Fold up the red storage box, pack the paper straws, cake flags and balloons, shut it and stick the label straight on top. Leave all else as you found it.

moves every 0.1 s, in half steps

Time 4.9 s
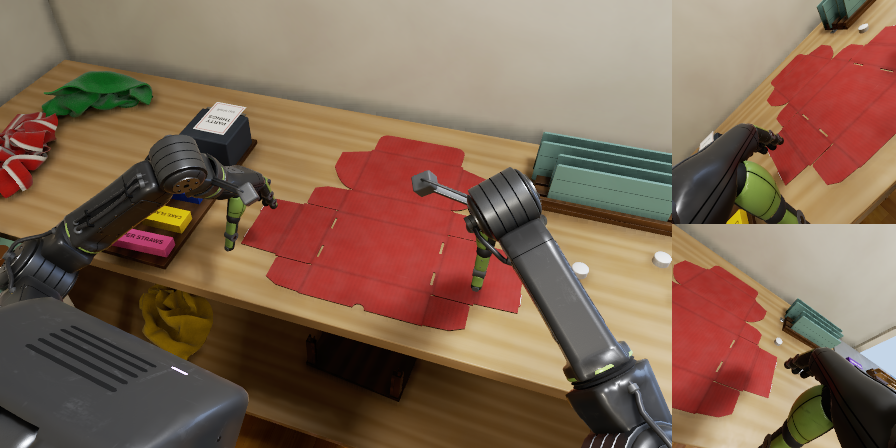C545 R555654391500600499551501586096t515488623i521606624m504606625r487607622l472604602e571636306 L461668424499600499449499414096t515512623i521394624m504394625r487393622l472396602e384659390

R500498497 L500498497
R500492497 L500492497
R500478497e498482501 L500478497e501482502
R499462498e498466501 L499460498e503466500
R499452498e498456501 L499452498e503456500
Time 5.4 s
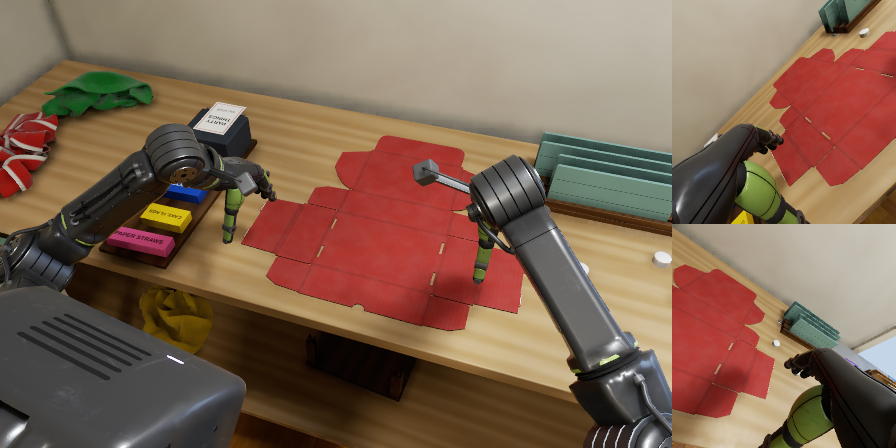C545 R555648391500600499551501586096t515488623i521606624m504606625r487607622l472604602e570632306 L461662424499600499449499414096t515512623i521394624m504394625r487393622l472396602e385655391

R500454497e498456501 L500454497e503456500
R500462497e500462500 L500462497e499462498
R500478497e502478499 L500478497e499476498
hold
hold
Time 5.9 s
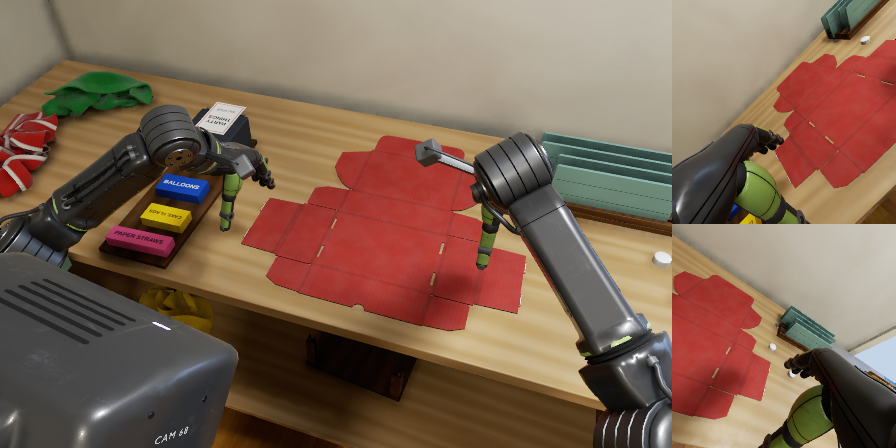C545 R555642391500600499551501586096t515488623i521606624m504606625r487607622l472604602e571624306 L461656424499600499449499414096t515512623i521394624m504394625r487393622l472396602e385647390

R500498497
hold
hold
B502500506
B508499520
B515498538
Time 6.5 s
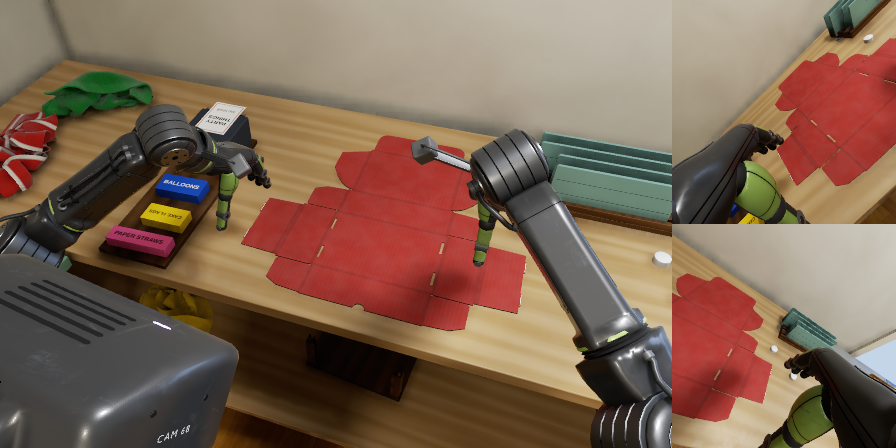C545 R553641394500600500549501587096t515488623i521606624m504606625r487607622l472604602e571624310 L458655425499600499451499413096t515512623i521394624m504394625r487393622l472396602e383647390

B520497553
B524497562
B526497566
B524497563
B520497554
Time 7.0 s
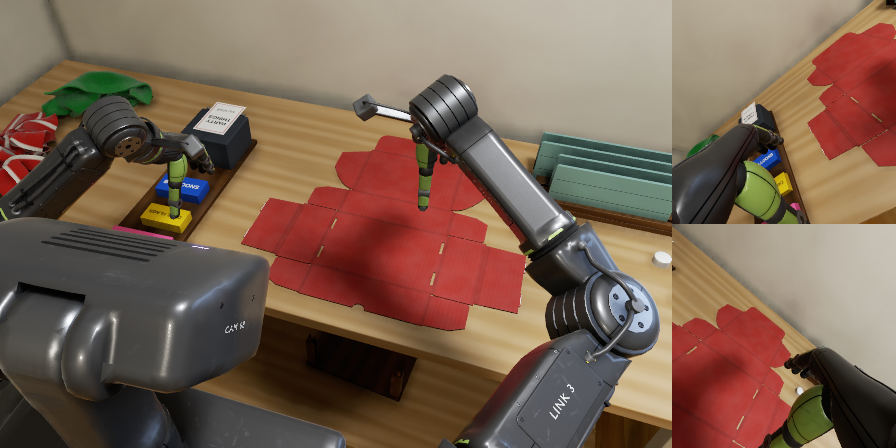C545 R533642425500600499528501596096t515488623i521606624m504606625r487607622l472604602e568624346 L433656434500600499472499404096t515512623i521394624m504394625r487393622l472396602e368647382

B515498541
B509499523
hold
hold
hold
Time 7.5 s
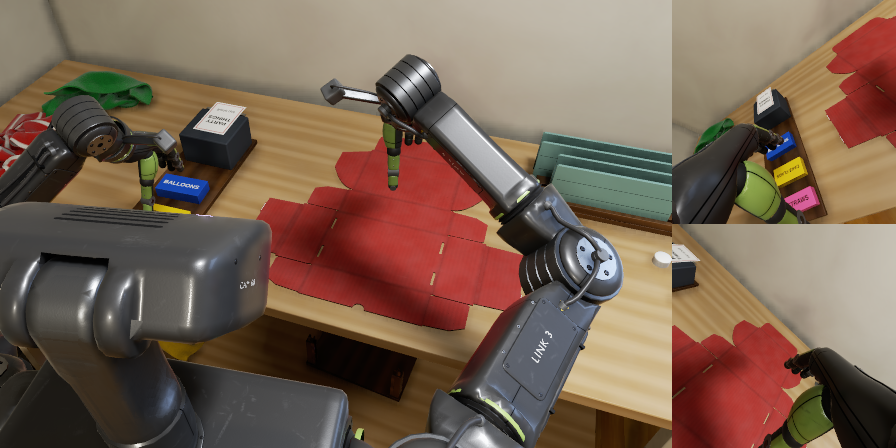C545 R523642434500600499521501598096t515488623i521606624m504606625r487607622l472604602e566624358 L424656435500600499479499402096t515512623i521394624m504394625r487393622l472396602e362647378

hold
hold
hold
R499498498
R494500495499500506500
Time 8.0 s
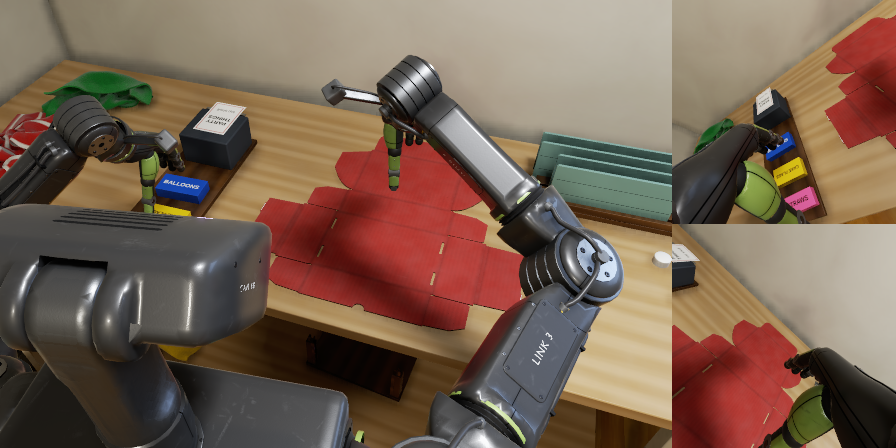C545 R523642434500600499521501598096t515488623i521606624m504606625r487607622l472604602e566624358 L424656435500600499479499402096t515512623i521394624m504394625r487393622l472396602e363647379

R486502495500500513500
R479506496499500518500e502508499
R472508493498500524500e505506496
R464508492497502532500e505512496
R454508489494502539500e506514495
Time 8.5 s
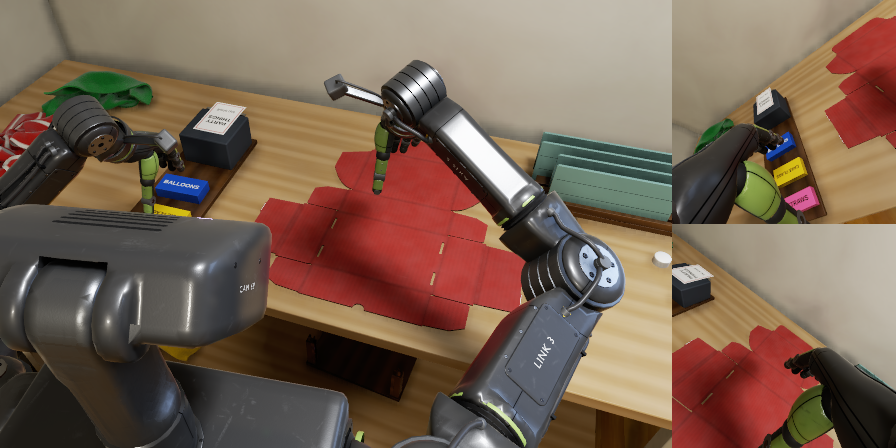C545 R517644433484599497521506598096t515488623i521606624m504606625r487607622l472604602e567627358 L424656435500600499479499402096t515512623i521394624m504394625r487393622l472396602e363647379

R449506485493504545500e506516495
R444502482488506551500e506518495
R440494480486508558500e508524491
R439486478482510563500e508524491
R436474475477512570500e512524486
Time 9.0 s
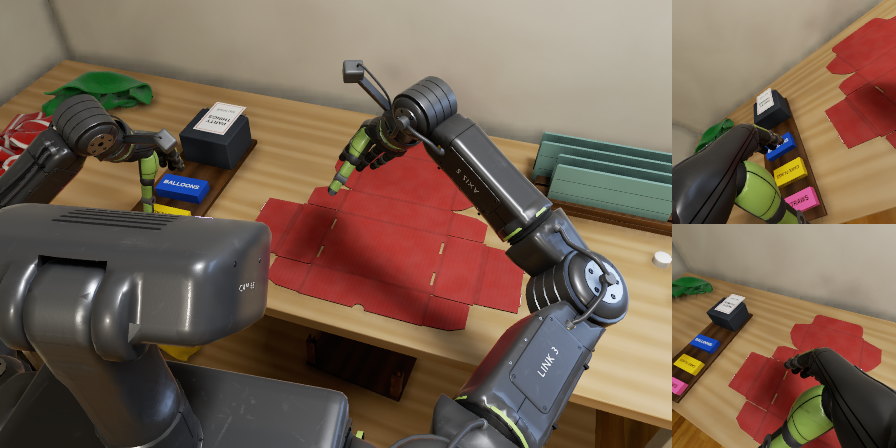C545 R500643429440580490519526595096t515488623i521606624m504606625r487607622l472604602e569632355 L424655435500600499479499402096t515512623i521394624m504394625r487393622l472396602e363647379

R441468474471514574500e510530487
R449452475465516581500e509530488
R459442475458516584500e511534484
R473430480452518586500e511528484
R488422487442518590500e511530482
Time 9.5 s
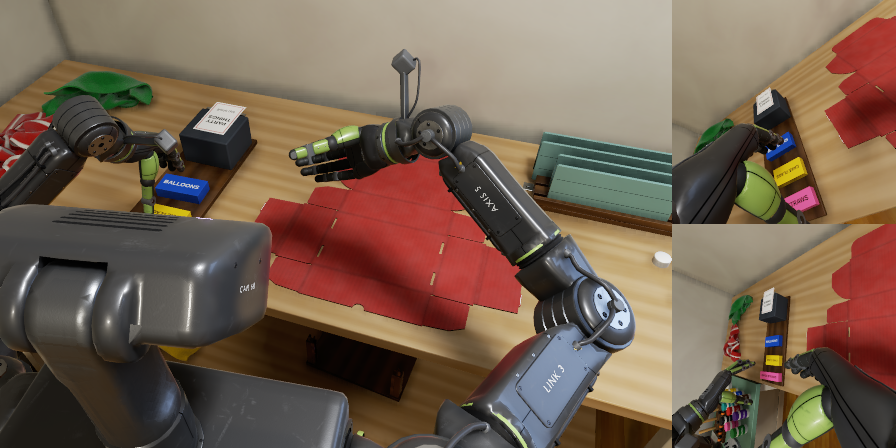C545 R484627423401506488495567574096t515488623i521606624m504606625r487607622l472604602e572639351 L424656435500600499479499402096t515512623i521394624m504394625r487393622l472396602e363647379

R508420497438518591500e512532479
R525422506430516594500e510536477
R544430515424514596500e510534477
R564434525421512598500e512528476 L500498497
R582442536418510601500e510526477
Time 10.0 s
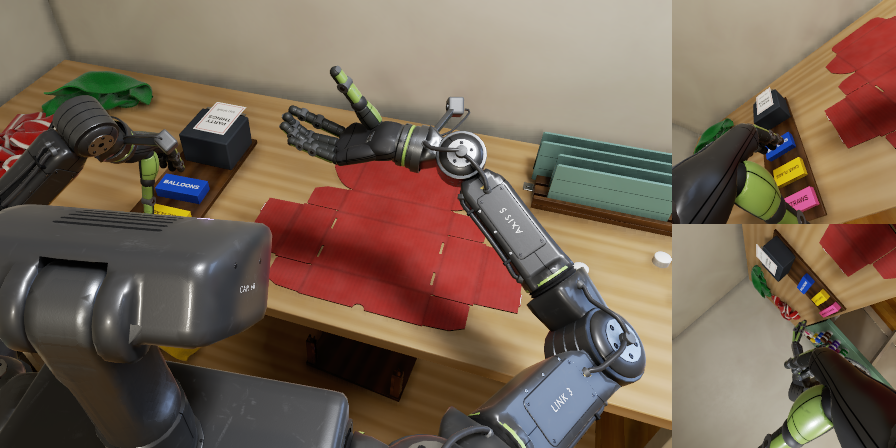C545 R494604428433431527437572528096t515488623i521606624m504606625r487607622l472604602e576647345 L424656435500600499479499402096t515512623i521394624m504394625r487393622l472396602e363647378

R597450547418508604500e507526480
R613462558418510608500e504522485
R622478566423514607500
R621500565428516604500
R614522560431516601500
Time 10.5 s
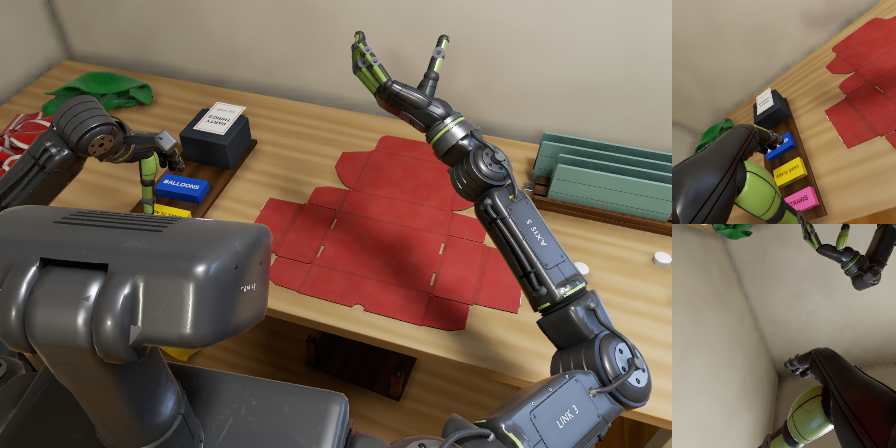C545 R527598446510446584400496509096t515488623i521606624m504606625r487607622l472604602e577652341 L424656435500600499479499402096t515512623i521394624m504394625r487393622l472396602e363647379

R604546550431514599500
R592566536433514597500
R580582523434514596500
R560592510436512592500
R542596499439512585500
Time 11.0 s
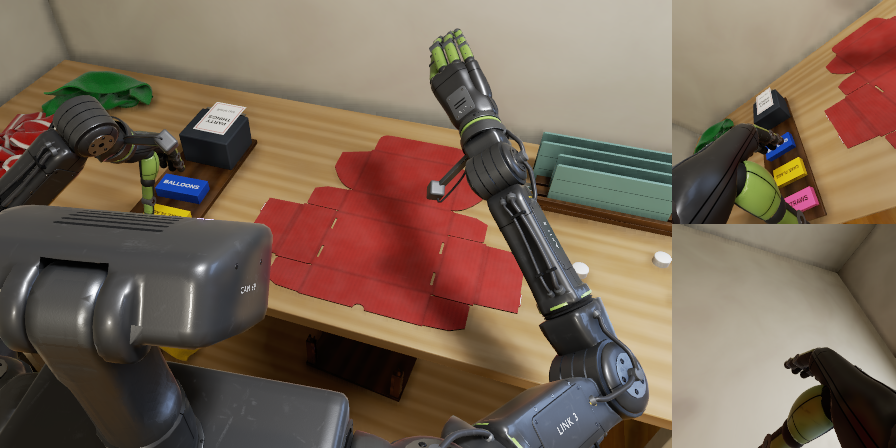C545 R551621456535529589439435545096t515488623i521606624m504606625r487607622l472604602e577655340 L424656435500600499479499402096t515512623i521394624m504394625r487393622l472396602e363647379

R529596489440516577500
R524594482442520566500e497502502
R524590479445524551500e498494507
R525582476450528537500
R521574472453528530500
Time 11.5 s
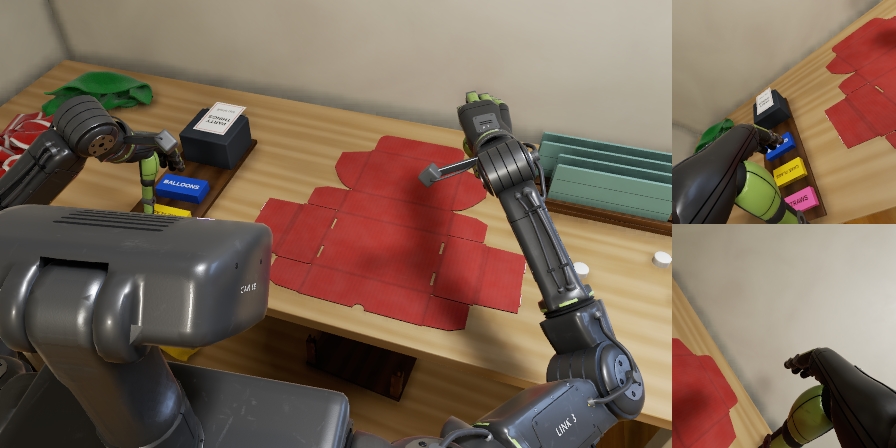C545 R558649450517583553489448585096t515488623i521606624m504606625r487607622l472604602e576655341 L424656435500600499479499402096t515512623i521394624m504394625r487393622l472396602e363647379

R518564467456526525500
R515558464460524523500
R511550462463524520500
R509540461465522516500
R507534462468520514500
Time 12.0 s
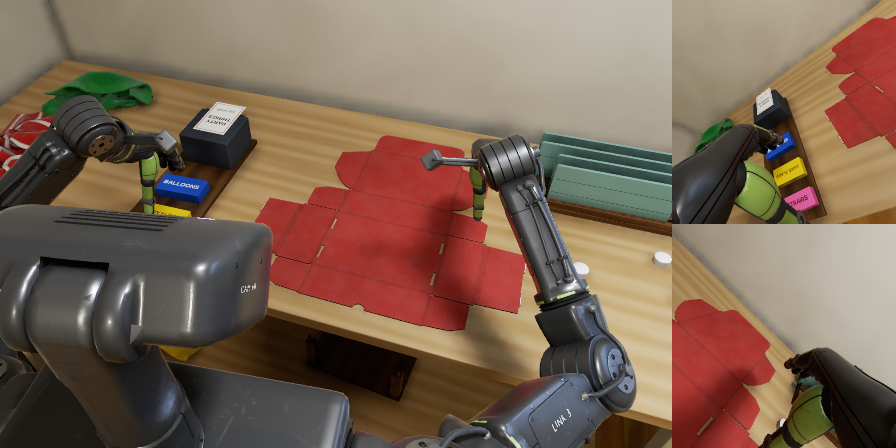C545 R561665439506599515518484597096t515488623i521606624m504606625r487607622l472604602e574655343 L424656435500600499479499402096t515512623i521394624m504394625r487393622l472396602e363647378

R505528466474516512500
R502524469477514510500
R503518473480514507500
R500512477485510506500
R500508483489508506500
